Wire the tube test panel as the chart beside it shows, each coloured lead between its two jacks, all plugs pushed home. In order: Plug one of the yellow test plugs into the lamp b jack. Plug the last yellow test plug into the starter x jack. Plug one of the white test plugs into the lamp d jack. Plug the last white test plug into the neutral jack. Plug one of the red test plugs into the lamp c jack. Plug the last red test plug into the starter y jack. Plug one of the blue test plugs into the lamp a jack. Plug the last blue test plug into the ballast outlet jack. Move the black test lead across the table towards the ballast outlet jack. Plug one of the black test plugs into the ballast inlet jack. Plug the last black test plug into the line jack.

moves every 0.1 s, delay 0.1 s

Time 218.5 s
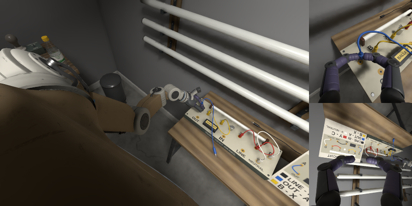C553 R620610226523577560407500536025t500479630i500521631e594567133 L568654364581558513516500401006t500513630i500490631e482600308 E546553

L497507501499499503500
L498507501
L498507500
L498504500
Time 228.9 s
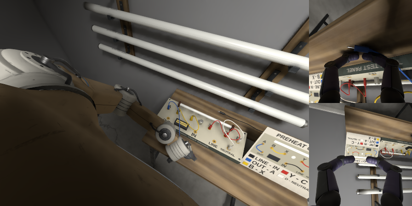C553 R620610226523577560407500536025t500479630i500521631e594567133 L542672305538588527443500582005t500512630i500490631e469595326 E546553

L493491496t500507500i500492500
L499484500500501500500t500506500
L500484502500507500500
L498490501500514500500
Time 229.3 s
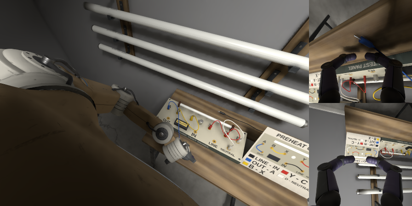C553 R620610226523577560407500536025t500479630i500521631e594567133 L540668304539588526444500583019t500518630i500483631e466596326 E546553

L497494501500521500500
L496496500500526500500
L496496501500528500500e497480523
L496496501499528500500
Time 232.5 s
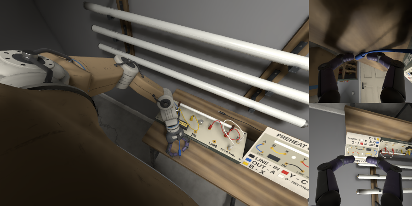C553 R620610226523577560407500536025t500479630i500521631e594566133 L532672301528581449588500548028t500522629i500478630e471577342 E546553

Lt500494501i500504501
hold
Li500505500
Li500505500
Lt500498500i500505500
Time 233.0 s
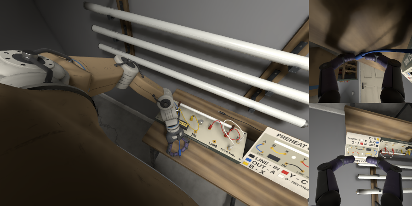C553 R620610226523577560407500536025t500479630i500521631e594566133 L532672301528581449588500548019t500517630i500481630e471577342 E546553

L498501500i500504500
Lt500498500i500504500
Lt500497501i500504501
Li500504501
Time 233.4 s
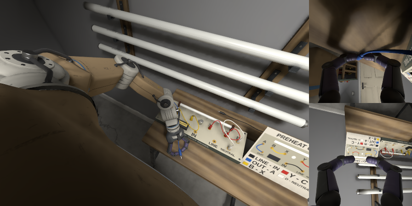C553 R620610226523577560407500536025t500479630i500521631e594566133 L533672301528581449588500548013t500515629i500486630e471578342 E546553

Lt500501500i500501499
Lt500499498i500505497
Lt500497497i500508495
hold
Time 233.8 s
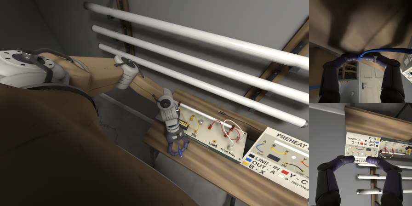C553 R620610226523577560407500536025t500479630i500521631e594566133 L532672301528581449588500548010t500514629i500487630e471578342 E546553

Lt500496499i500507497
hold
hold
L499492500t500492497i500513494
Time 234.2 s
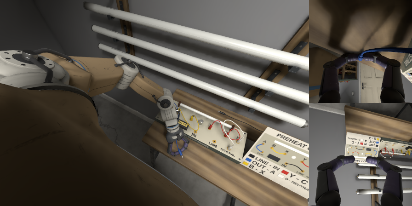C553 R620610226523577560407500536025t500479630i500521631e595566133 L532672301528581449588500548008t500513628i500488629e471578342 E546553

L498483503499498500500t500487493i500520487
L496474513495491502500t500488494
L493470523491484505500t500491496i500516490
L492466532487477507500t500494498i500513493
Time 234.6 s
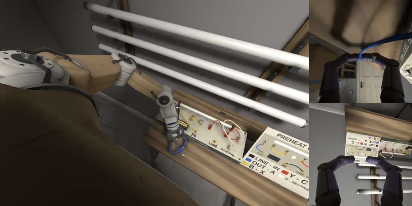C553 R620610226523577560407500536025t500479630i500521631e594566133 L532667303530581449585502553006t500512628i500488630e468575345 E546553

L491463536484473508500t500493496i500515491
L491464537482470509500t500491495i500518489
L491467535480470510500t500489494i500520487
L492471532480470510500t500488493i500522485
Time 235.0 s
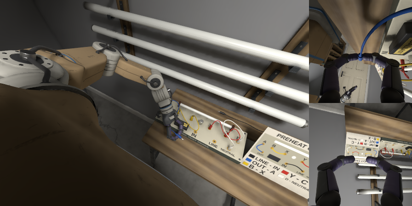C553 R620610226523577560407500536025t500479630i500521631e594566133 L529653317540574446560523577006t500512628i500489630e455569350 E546553

L492474529480470510500t500486492i500524483
L493478526479470510500
L494481523479471510500
L494484521479471510500i500524482
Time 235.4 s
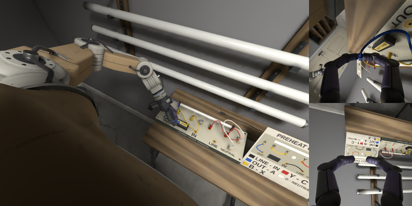C553 R620610226523577560407500536025t500479630i500521631e595566133 L527642329554565446519552583006t500511629i500489630e444566350 E546553

L494486519479471510500
L495487517478471509500t500490494i500520486
L495489514478472508500e481498495
L496491513477471508500t500488493i500522484
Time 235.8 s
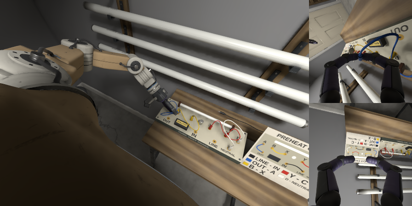C553 R620610226523577560407500536025t500479630i500521631e595566133 L525636337565559452479575563006t500511629i500489630e435566349 E546553

L496493512478472508500t500487492i500524482
L496495510477472508500t500488493i500522484
L496496509476472507500t500487492i500524482
L496498507476472506500t500490495i500520486
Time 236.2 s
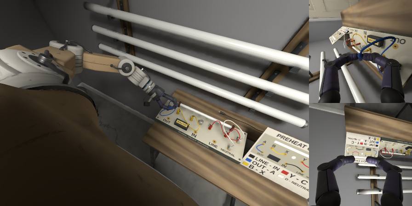C553 R620610226523577560407500536025t500479630i500521631e595567133 L524634343576554463452584523006t500511629i500489630e427566346 E546553

L497500506476472506500t500492496i500517488
L497501505475472506500i500518488
L497503504475472505500t500493496i500516489
L498505502475472504500t500491495i500518487
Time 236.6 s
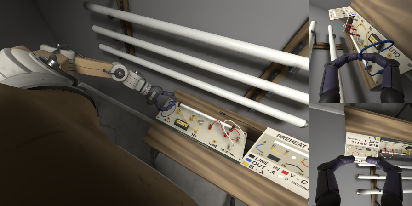C553 R620610226523577560407500536025t500479630i500521631e595567133 L523634346583551476444579473006t500512629i500489630e421567343 E546553

L498507501475472503500t500490494i500520485
L498510500476472502500t500488493i500522483
L497512499476472502500t500487492i500524481
L497514498476472501500
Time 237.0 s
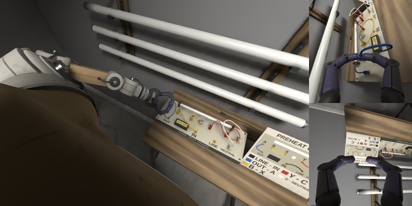C553 R620610226523577560407500536025t500479630i500521631e595567133 L523637348587549492461558429006t500512629i500489630e417570338 E546553

L498516498475471501500e498515489
L498518497475471500500
L498518497477472500500
L497520497478472500500
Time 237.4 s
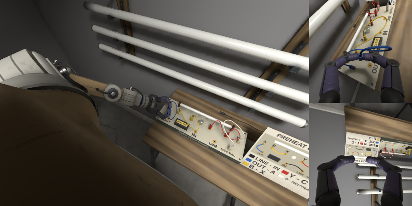C553 R620610226523577560407500536025t500479630i500521631e595566133 L522644348586551509494528404006t500512629i500489630e416576334 E546553

L497520497479473499500
L498516497484478499500
L498511498489484500500
L499505499494492500500t500488494i500522483
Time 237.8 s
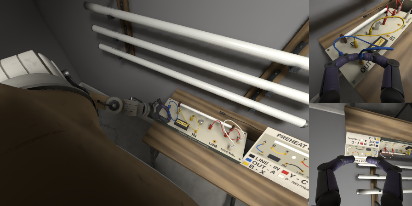C553 R620610226523577560407500536025t500479630i500521631e595566133 L521652347580555524529499404006t500512629i500489630e417584327 E546553

L499501499t500492496i500517487
Lt500496499i500512492
hold
Lt500495498
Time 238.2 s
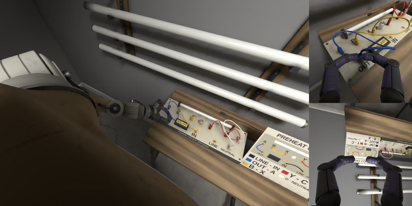C553 R620610226523577560407500536025t500479630i500521631e595566133 L521654347578556526536494407006t500512629i500489630e417586325 E546553

hold
L500498500
hold
hold
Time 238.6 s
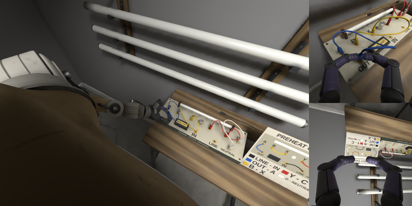C553 R620610226523577560407500536025t500479630i500521631e595566133 L521654347578557526536494407007t500513630i500489630e417586325 E546553

hold
L500501500499500502500
L501503501499499505500
L502504501498499506500
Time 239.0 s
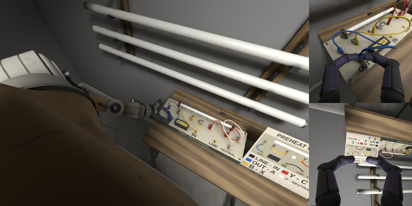C553 R620610226523577560407500536025t500479630i500521631e595566133 L521654348577558526536494407007t500513630i500489630e417586326 E546553

L501504500498500505500
L500506500499500503500
L499508499499500502500
hold
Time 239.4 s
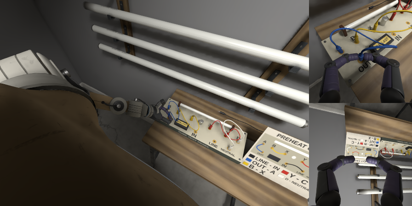C553 R620610226523577560407500536025t500479630i500521631e595566133 L522657348573563525537495407007t500513630i500489630e419586327 E546553

L499501500
Lt500492496i500514490
Lt500491495i500516488
L499501499t500489494i500520486
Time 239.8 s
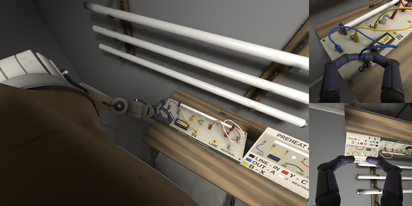C553 R620610226523577560407500536025t500479630i500521631e595566133 L522658348573564525537494407007t500513629i500489630e420587327 E546553

L498504499501500499500t500487493i500522484
L498506498501500498500t500486492i500523482
L498508498501500498500
L498507499
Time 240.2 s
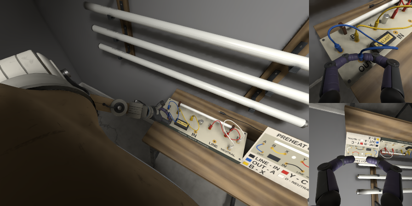C553 R620610226523577560407500536025t500479630i500521631e595566133 L522659348574562526537495407006t500512629i500489630e420588326 E546553

L498507498
L497507498
hold
hold
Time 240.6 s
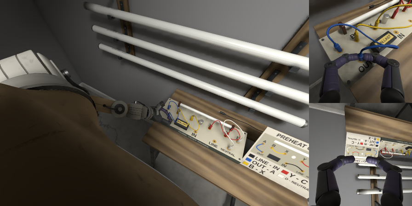C553 R620610226523577560407500536025t500479630i500521631e595566133 L522660348575561526537495407006t500512629i500489630e420589325 E546553

L498504499
hold
hold
L497505499
L497506499
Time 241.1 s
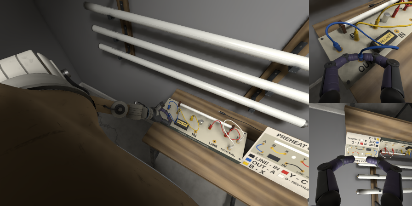C553 R620610226523577560407500536025t500479630i500521631e595566133 L522661348574561526537495407006t500512629i500489630e421589325 E546553

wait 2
L497506499
hold
Lt500490495i500519487
L498503499t500497498i500507496
L499500500500500500500t500501500i500499500
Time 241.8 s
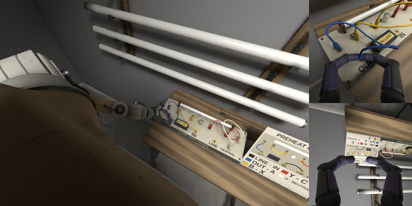C553 R620610226523576560407500536025t500479630i500521631e595566134 L522661349574561526537495407006t500512628i500489629e421589325 E546553

L499499500t500503500i500497500
Lt500505501i500495501
Lt500507501i500493501
Lt500506501
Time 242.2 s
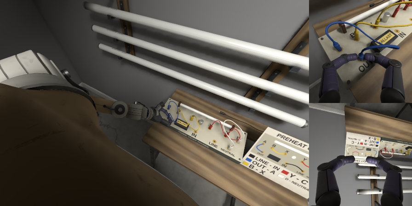C553 R620610226523577560407500536025t500479630i500521631e595566133 L522661348574561526537495407014t500516629i500486630e421589324 E546553

Lt500502501
Li500499500
Lt500498500i500501500
L499498499
L497497499t500499500
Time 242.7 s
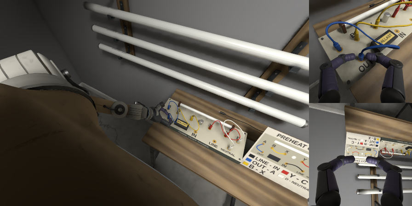C553 R620610226523577560407500536025t500479630i500521631e595566133 L522661348574561526537495407021t500519630i500481630e421589324 E546553

L494494497
L490491496
L486488495
L484487495e487485505
